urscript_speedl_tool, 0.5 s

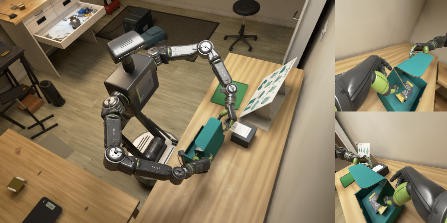R 71 1109 547, 16 61 78, 99 -8 -14, 31, tips 14 15 124, 15 78 125, 6 43 74, -10 41 66, -21 39 60. L 181 1110 717, -65 60 -46, -52 9 85, 30, tips 14 -16 124, 15 -78 125, 6 -44 74, -10 -40 66, -21 -39 60. Base. Camera 2138, -8 79 60, 99 11 0

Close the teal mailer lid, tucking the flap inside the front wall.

speedl(in_tool([0.006, -0.052, 0.049, -0.36, -0.28, -0.51]), a=5) # right
rq_move(177) # right
set_thumb([0.000, 0.000, 0.000]) # right
set_index([0.000, 0.000, 0.000]) # right
set_middle([0.000, 0.000, 0.000]) # right
set_ring([0.000, 0.000, 0.000]) # right
set_little([0.000, 0.000, 0.000]) # right
speedl(in_tool([0.004, 0.053, 0.044, 0.36, -0.28, 0.52]), a=5) # left
rq_move(175) # left
set_thumb([0.000, 0.002, 0.002]) # left
set_index([0.001, 0.002, 0.000]) # left
set_middle([0.000, 0.000, 0.000]) # left
set_ring([0.000, 0.000, 0.000]) # left
set_little([0.000, 0.000, 0.000]) # left
set_base([0.000, 0.000, 0.000])
